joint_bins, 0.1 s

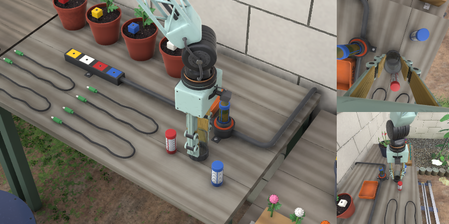R joints -33 51 98 0 31 -154, 714 440 62, 0 -1 -100, 12 -99 1, 49. Torso joints 162. Camera 1289 -446 1254, -43 56 -71, 82 57 -4

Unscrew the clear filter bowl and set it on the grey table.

128 129 128 128 127 128 58 128
